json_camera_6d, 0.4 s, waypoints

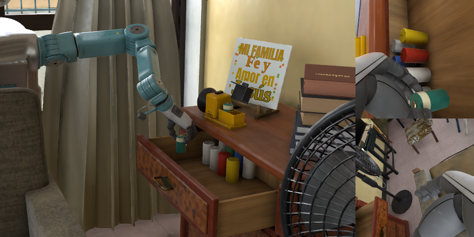R -531 -199 1442, 89 27 36, 9 68 -73, 96, tips 15 -12 123, 21 106 124, 4 106 125. L 11 66 1799, 3 67 74, -94 -23 25, 26, tips 16 -26 124, 21 -66 125, 4 -66 126. Camera 721, 2 -95 -30
{"right": {"position": [-0.531, -0.199, 1.442], "rotation": [0.444, -0.684, -0.579, 0.090, 0.677, -0.731], "gripper": 0.096, "thumb": [0.015, -0.012, 0.123], "index": [0.021, 0.106, 0.124], "middle": [0.004, 0.106, 0.125]}, "left": {"position": [0.011, 0.066, 1.799], "rotation": [-0.337, 0.703, -0.626, -0.941, -0.232, 0.246], "gripper": 0.026, "thumb": [0.016, -0.026, 0.124], "index": [0.021, -0.066, 0.125], "middle": [0.004, -0.066, 0.126]}}

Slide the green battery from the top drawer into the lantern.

{"right": {"position": [-0.532, -0.199, 1.442], "rotation": [0.444, -0.684, -0.579, 0.089, 0.676, -0.731], "gripper": 0.096, "thumb": [0.015, -0.012, 0.123], "index": [0.021, 0.106, 0.124], "middle": [0.004, 0.106, 0.125]}, "left": {"position": [0.045, -0.008, 1.732], "rotation": [-0.687, 0.617, -0.384, -0.678, -0.352, 0.645], "gripper": 0.011, "thumb": [0.017, -0.042, 0.120], "index": [0.020, -0.056, 0.122], "middle": [0.004, -0.060, 0.123]}}
